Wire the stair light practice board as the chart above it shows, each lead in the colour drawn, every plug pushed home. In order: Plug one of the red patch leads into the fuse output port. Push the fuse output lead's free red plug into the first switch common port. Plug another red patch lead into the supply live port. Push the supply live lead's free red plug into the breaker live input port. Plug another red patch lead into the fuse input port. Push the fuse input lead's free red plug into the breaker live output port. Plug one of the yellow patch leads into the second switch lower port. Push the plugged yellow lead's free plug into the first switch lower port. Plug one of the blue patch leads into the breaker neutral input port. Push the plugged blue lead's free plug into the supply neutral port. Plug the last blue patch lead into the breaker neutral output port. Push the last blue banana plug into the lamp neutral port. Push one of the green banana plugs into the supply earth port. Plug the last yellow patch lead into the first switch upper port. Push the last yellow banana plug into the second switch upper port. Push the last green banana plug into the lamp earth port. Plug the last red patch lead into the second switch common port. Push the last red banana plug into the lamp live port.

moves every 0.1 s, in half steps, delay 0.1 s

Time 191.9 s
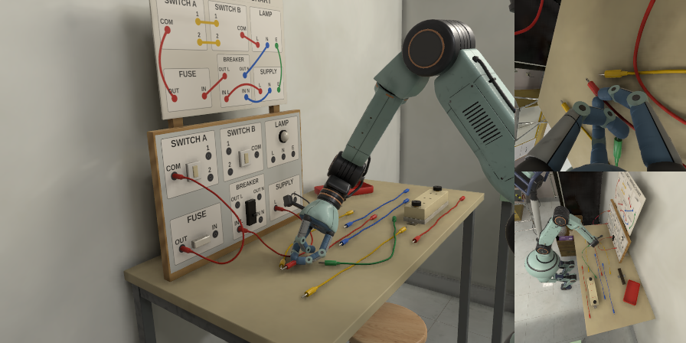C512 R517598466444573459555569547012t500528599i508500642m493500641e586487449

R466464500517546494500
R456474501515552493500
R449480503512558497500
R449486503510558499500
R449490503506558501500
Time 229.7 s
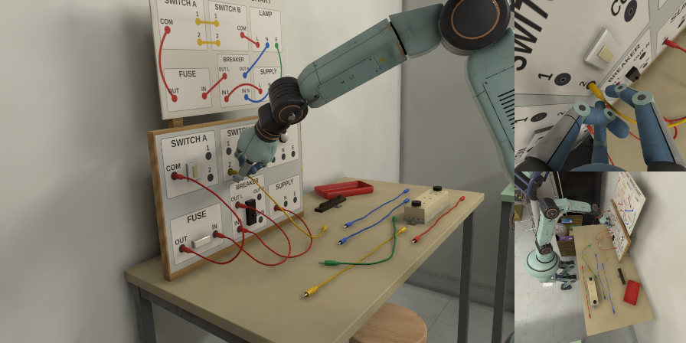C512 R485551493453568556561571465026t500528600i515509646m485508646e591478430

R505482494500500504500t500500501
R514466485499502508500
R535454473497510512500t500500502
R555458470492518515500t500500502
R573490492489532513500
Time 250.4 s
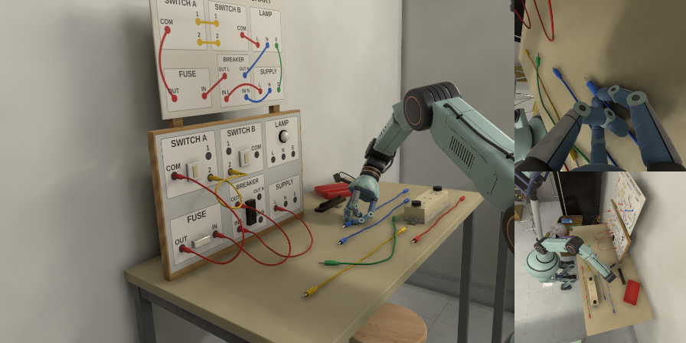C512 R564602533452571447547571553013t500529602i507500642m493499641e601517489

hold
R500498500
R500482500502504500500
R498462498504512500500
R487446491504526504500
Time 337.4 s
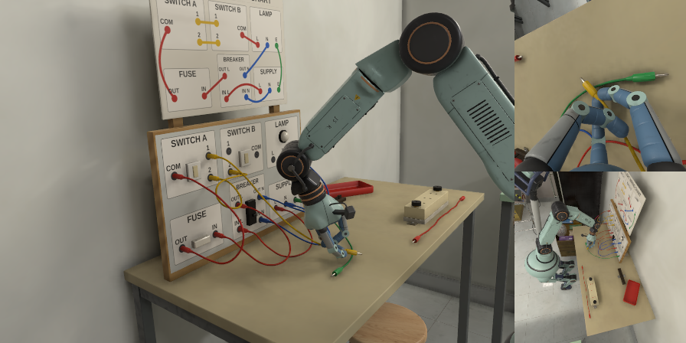C512 R544598472541591505410541490012t500528600i508500642m493499641e579486439

R500480500502496504500
R498460500503490508500
R494448499503476512500
R488442501503464512500
R481440504505454513500
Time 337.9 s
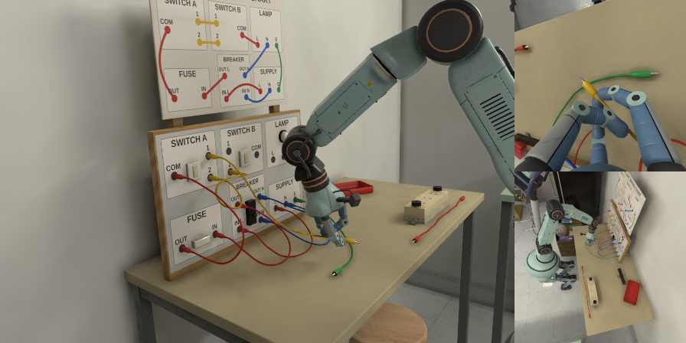C512 R543590472533594511409535479012t500528600i508500642m493499641e585482435

R475442505505446513500
R473448505507446509500
R471450505507446507500
R469452505508444505500
R469454507510444503500
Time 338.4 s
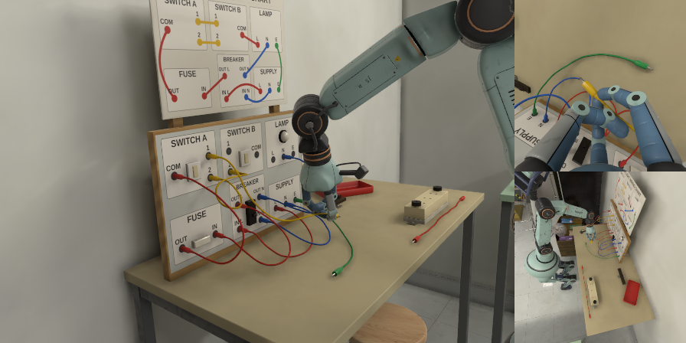C512 R535575474515595528427530438012t500528600i508500642m493499641e597476428

R471456507512446501500
R471458507512446499500
R471460505512446497500
R469460507514446497500
R467460507517446496500
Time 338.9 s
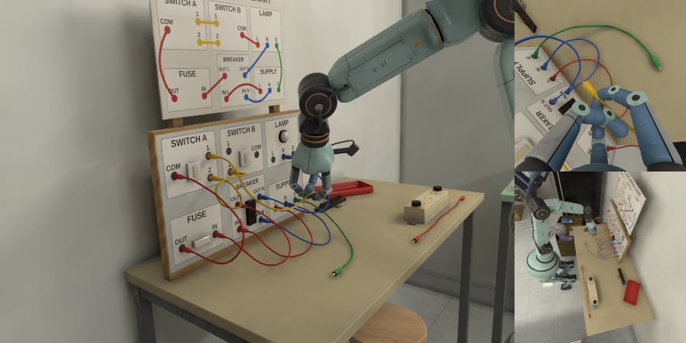C512 R526563476496591542468538413012t500528600i508500642m493499641e605474425

R467462507519448494500
R465462508519448492500
R465462508521450490500
R463464510521450490500
R459464510523450488500
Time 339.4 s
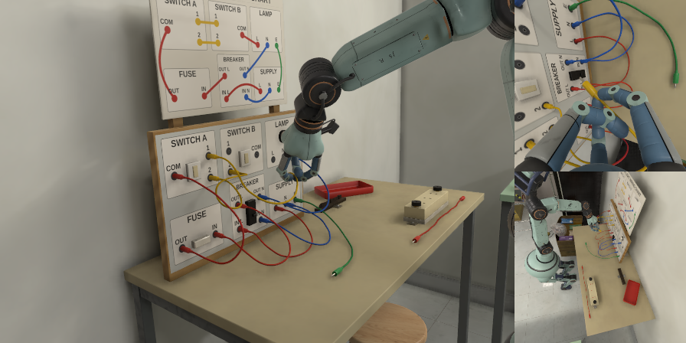C512 R516552478480583551514554417012t500528600i508500642m493499641e609473424

R455464511525450489500
R450464513526452487500
R446464515528452485500
R442466516528456487500
R446472520525464489500
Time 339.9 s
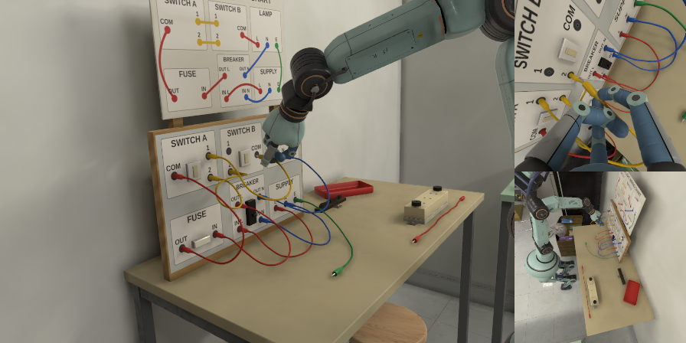C512 R502542482464574557554566448012t500528600i508500642m493499641e606474424

R451480523521472490500
R464490520513484495500
R478496516506496499500
R491498509
R498500504502500502500
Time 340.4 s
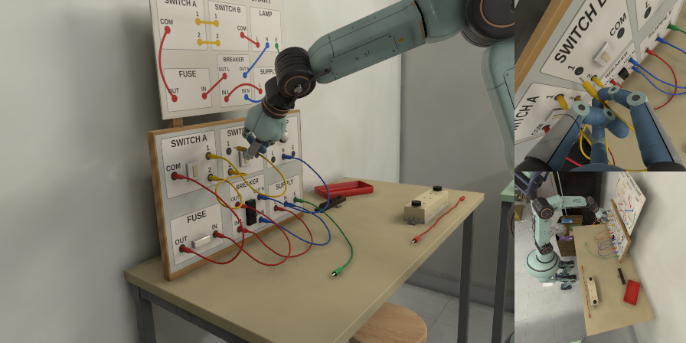C512 R492538487459569560566568467012t500528600i508500642m493499641e600475426

R500500500
hold
hold
hold
hold
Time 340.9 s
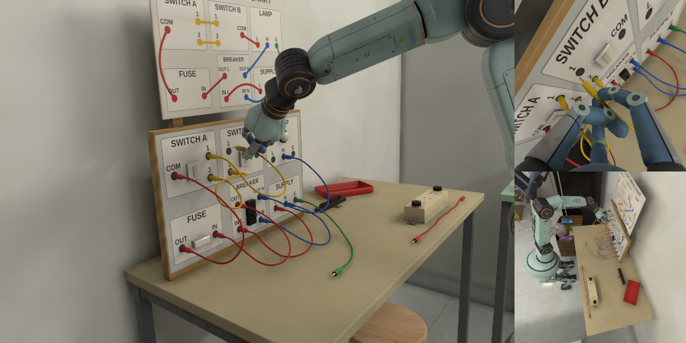C512 R492538487458568560565569468012t500528600i508500642m493499641e599475426

hold
R495506508493500491500
R490512515488500485500
R488510515489500489500
R491504511
R493500507
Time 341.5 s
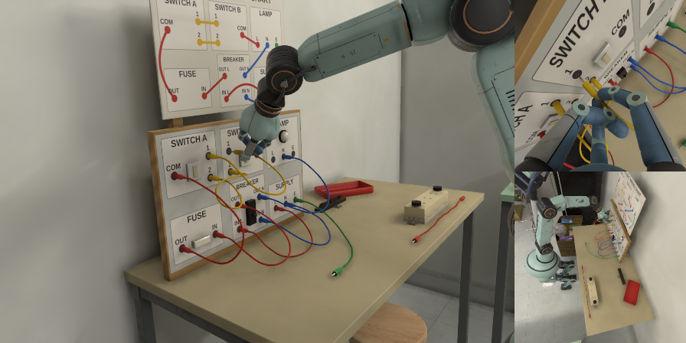C512 R490540490464575556570561463012t500528600i508500642m493499641e595477428

R493500507
R491500507
R491500507
hold
R498498502
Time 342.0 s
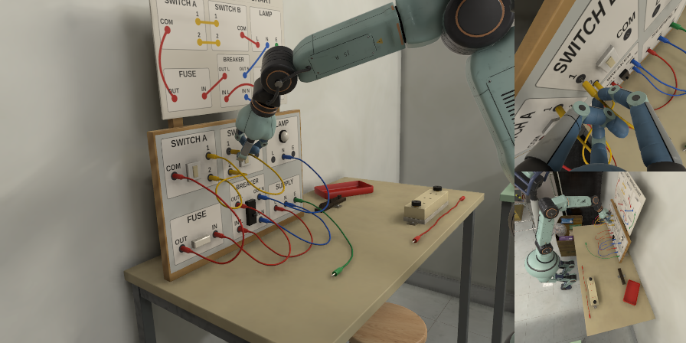C512 R488540491464575556570561463012t500528600i508500642m493500641e592478429

hold
hold
hold
hold
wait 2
R495502506
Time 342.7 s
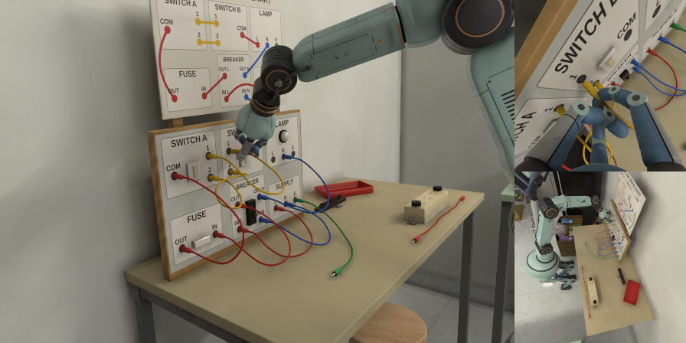C512 R488540491464575556570561463012t500528600i508501642m493500641e592478429

R491502509
R487500511
R487500511
R487498511
R487500513
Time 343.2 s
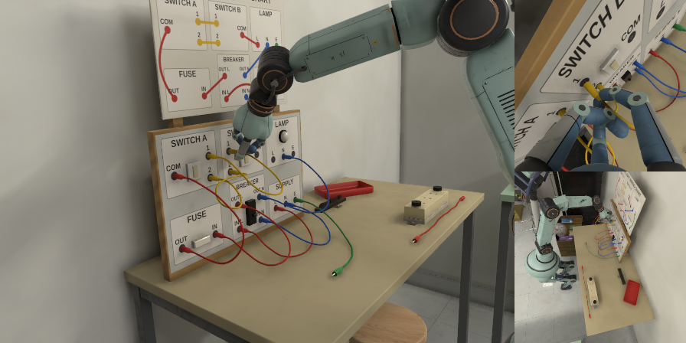C512 R486540493464575556570561463012t500528600i508503642m494502641e590479430

R485496512
R487492511
R491494507t500500501
R496494502
Rt500501502
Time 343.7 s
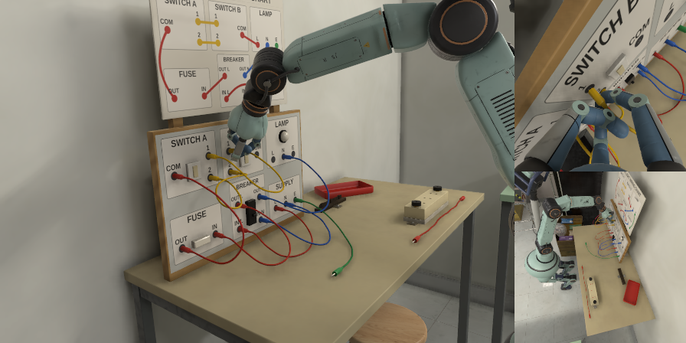C512 R484540495464575556570561463012t500528600i505506642m495504641e587480431

R500500500500500500500
Rt500500498
hold
Rt500499498
hold
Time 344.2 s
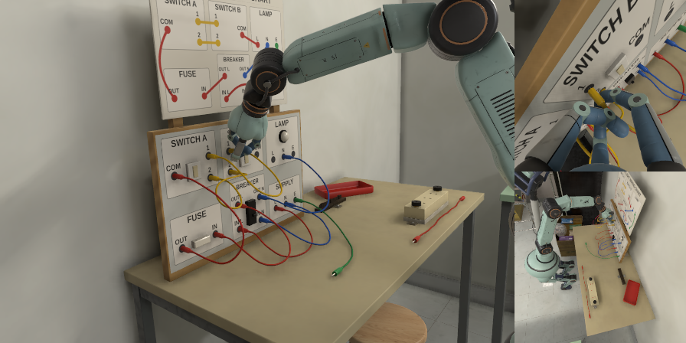C512 R484540495464575556570561463011t500528600i506505642m495503641e587480431

hold
Rt500500501
hold
Rt500501502i500499502m501500502
Rt500501502i509504504m490506505
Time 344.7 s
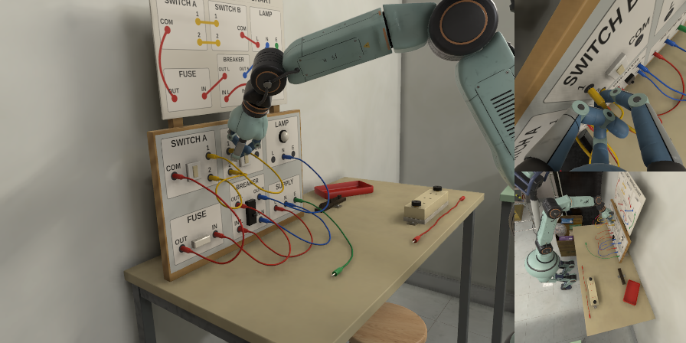C512 R484540495464575556570561463011t500528600i506505642m495503641e587480431

Ri509504504
Rt500499499m492505503
Rt500499498
hold
hold
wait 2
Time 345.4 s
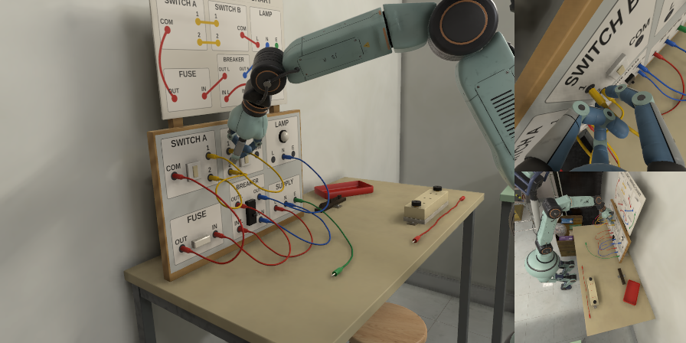C512 R484540495464575556570561463025t500528600i515509646m485508646e587480431

Rt500500501
Rt500501502
Rt500501502
hold
Rt500500501
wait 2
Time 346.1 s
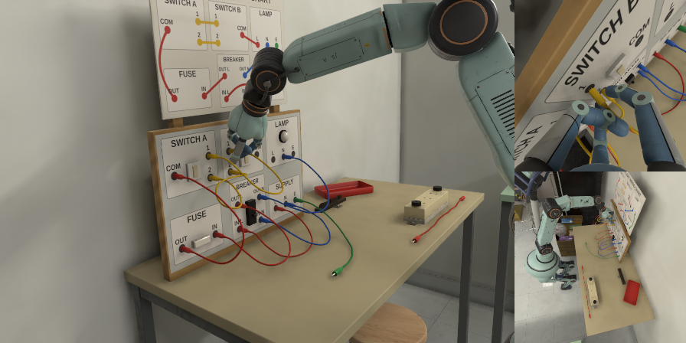C512 R484540495464575556570561463026t500529602i515509646m485508646e587480431

R507492491
R514480481
R519474476
R519474474
R519474474
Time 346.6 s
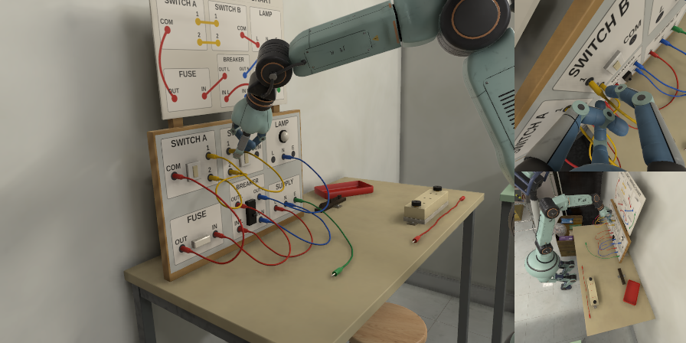C512 R487536491464575556570561463026t500528602i515509646m485508646e591479429

R519474476
R512484485
R505494494
hold
hold
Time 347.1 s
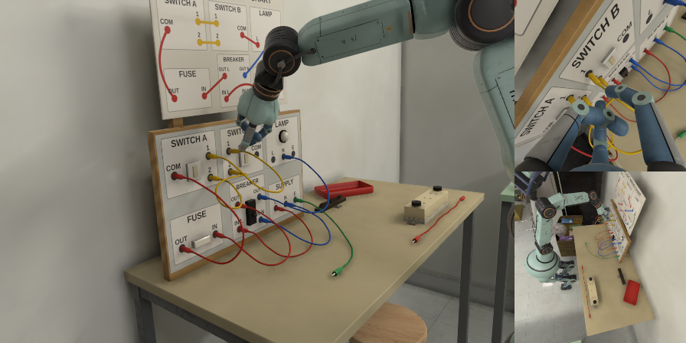C512 R490531487464575556570561463026t500528602i515509646m485508646e596477427

hold
R502502498507500509500
R505504494514500516500
hold
hold
hold
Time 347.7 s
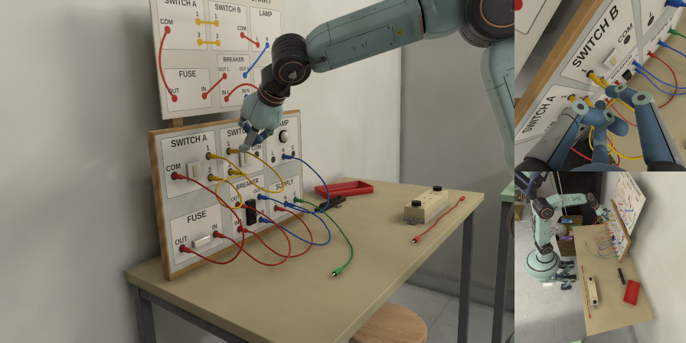C512 R490532486459568560566568467026t500528602i515509646m485508646e599475426

hold
hold
R491508513500500502500
R481516526
R479518526
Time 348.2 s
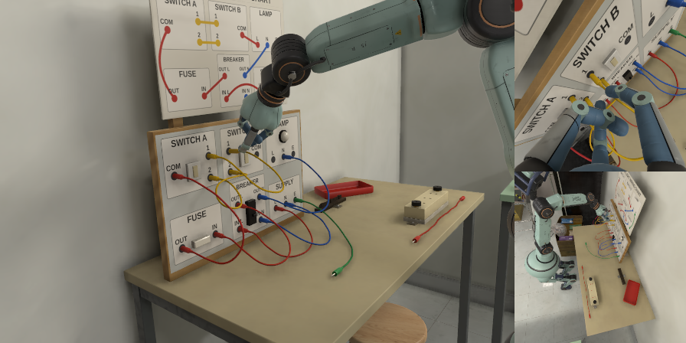C512 R490532487459568560565568467026t500528602i515509646m485508646e598476427

R484516520
R495518512502500500500
R501518506
R502510502
R500504500
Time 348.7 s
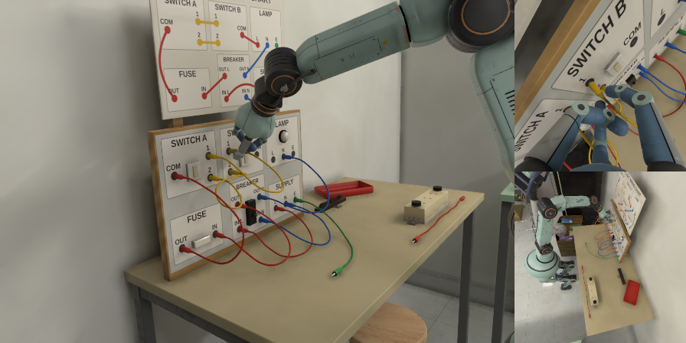C512 R486537492459568560565569467026t500528602i515509646m485508646e594477428

hold
hold
Ri493496500m507496500
Ri486492492m514492492
Ri486492492m514492492
Ri486492491m513492491
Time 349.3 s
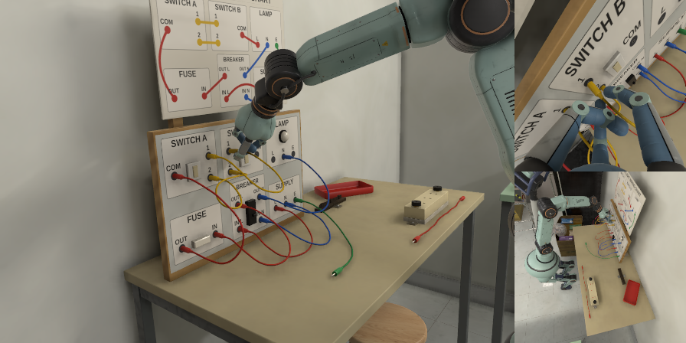C512 R486538492458568560565569468018t500528602i510506646m490506646e594477428

Ri486493490m514493490
Rm514494490
Rt500500498i486495491
Rt500499497m514495491
hold
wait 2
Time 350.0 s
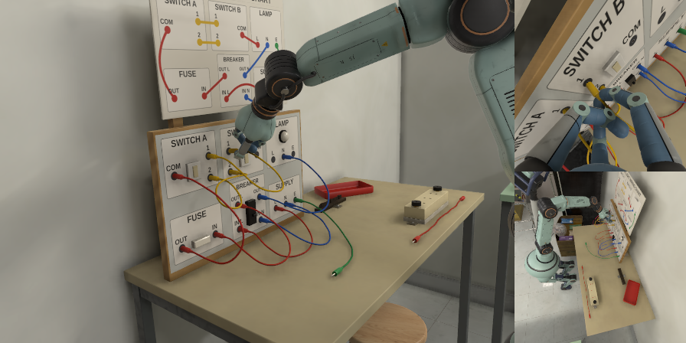C512 R486538492459568560565569467013t500528600i507503643m493502643e594477428

R502500498
R504504498
hold
R502502500
R502500502507498507500
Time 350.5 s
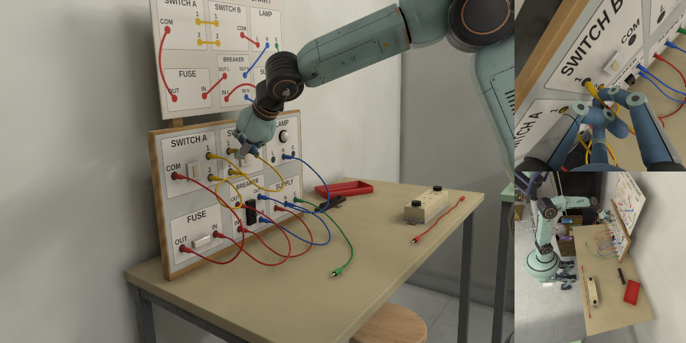C512 R487539492458568560565569468012t500527600i507501642m493500642e594477428

R502500502514494516500
R504502500520492522500
R504502500522492524500
R504502498522492524500
R502500496522492524500m510494492
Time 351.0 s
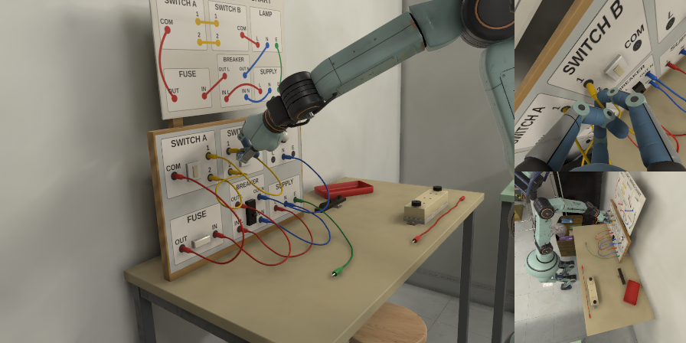C512 R487539493445550567554582482008t500527599i504501641m496503642e599476427

R500500496518492522500t500500501m511494492
R500500496514492518500t500501501
R494498499509496509500t500501501
R489496505t500501502
R485496509
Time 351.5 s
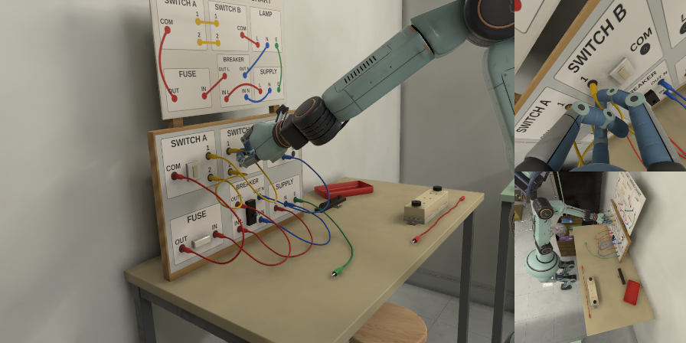C512 R487539493435533568542591496009t500528600i505500641m497503641e600475427

R483496512t500499500
R485496510
Rt500498500
R491496505t500499501
R494498503t500499502
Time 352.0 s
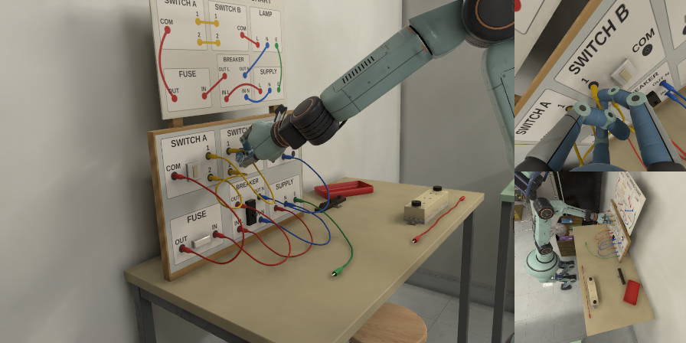C512 R486539493435533568542591496011t500528598i506500641m498505640e599476427

hold
Rt500500503
R498500500t500500503
Rt500500503
R496500502
Rt500499499
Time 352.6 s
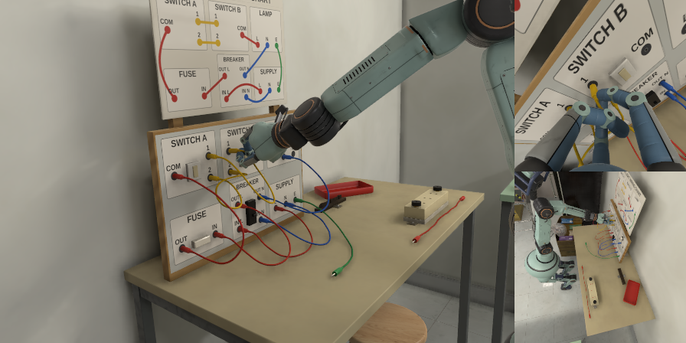C512 R487540493435533568542591496010t500529600i506499641m498504640e599475427

hold
hold
hold
Rt500500501
hold
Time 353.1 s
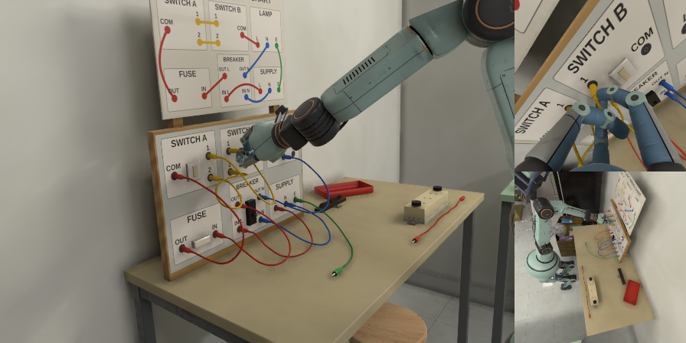C512 R487540493435533568542591496010t500528599i507498641m498504641e599476427

Rt500500502
Rt500500502
Rt500500502
hold
Rt500499499
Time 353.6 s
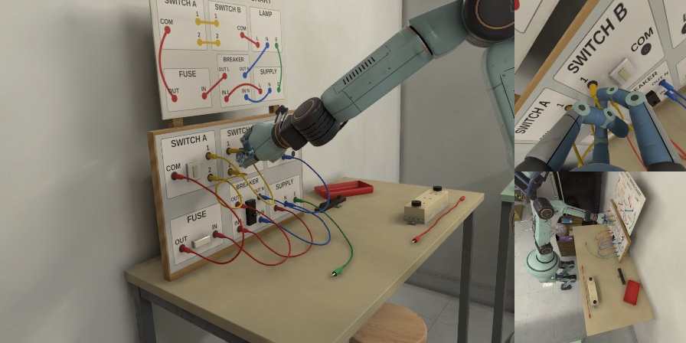C512 R487540493435533568542591496010t500528601i507498641m498504641e599476427

hold
hold
hold
hold
Rt500500501
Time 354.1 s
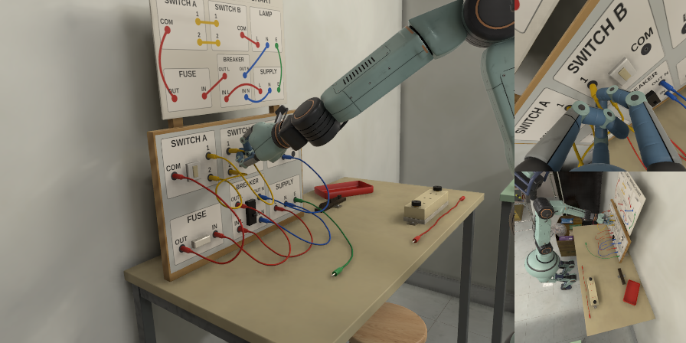C512 R487540493435533568542591496010t500528599i507498641m498504641e599476427

Rt500500502
Rt500501502
Rt500501502
hold
Rt500499499
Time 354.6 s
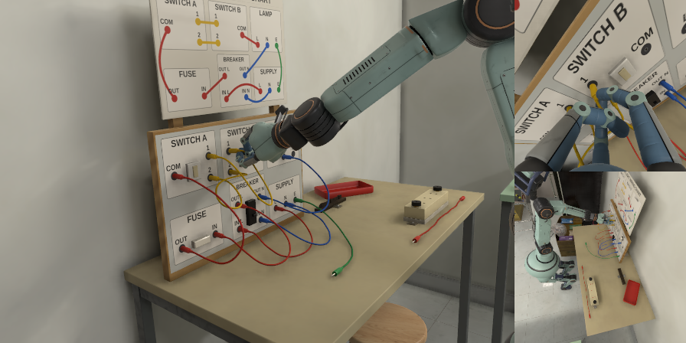C512 R487540493435533568542591496011t500529601i507498641m498504641e599476427

hold
hold
hold
hold
Rt500500501
Rt500500502
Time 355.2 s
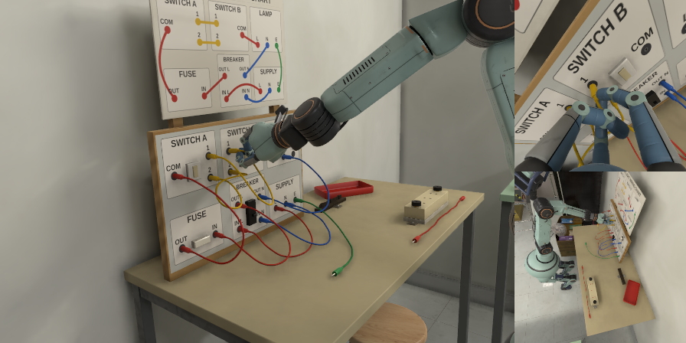C512 R487540493435533568542591496010t500528599i507498641m498504641e599476427

hold
Rt500500502i494503500m502497500
Ri507509506m489504506
Rt500500499
Ri512513507m487504506
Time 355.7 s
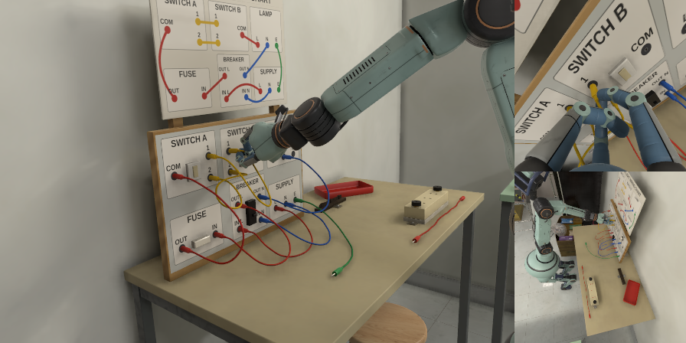C512 R487540493435533568542591496011t500528601i507501643m496504642e599475427

Rt500499499i507507503m493503503
Ri502502501m498501501
Rt500499501i498497498m501500499
Rt500500502
hold
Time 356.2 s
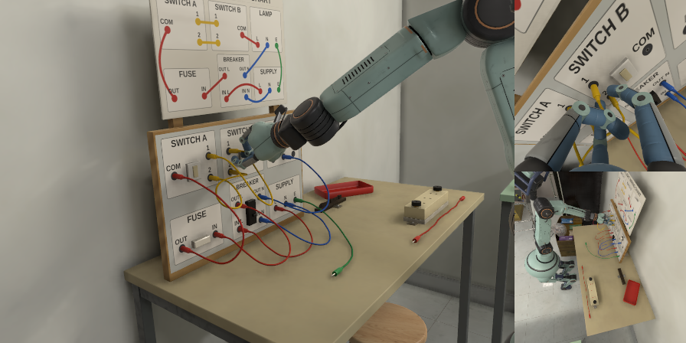C512 R486540493435533568542591496025t500528598i515509647m486508647e599476427

Rt500500503
Rt500500503
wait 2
R502494496
R505490492
R505488488
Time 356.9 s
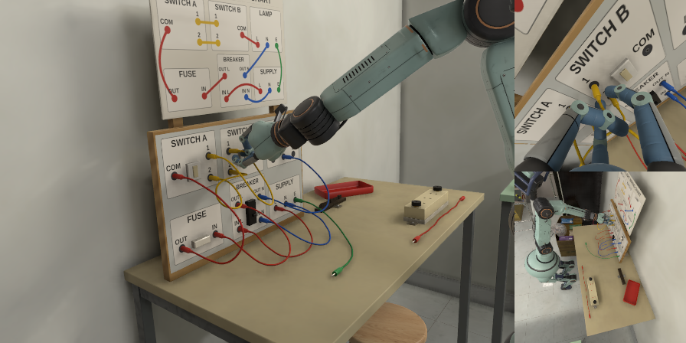C512 R486539493435533568542591496024t500528602i514508647m486508647e599475427

R503488490
R503492494
hold
hold
hold
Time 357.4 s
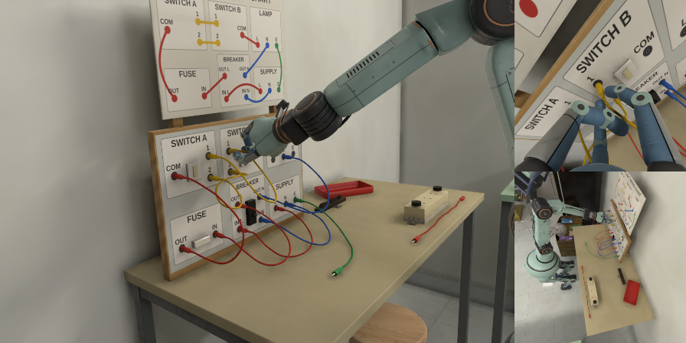C512 R487537491435533568542591496024t500528602i514508647m486508647e601475426

hold
hold
Ri498499500m503498500
Ri486492492m514492492
Ri486492492
Ri486492491m514492491
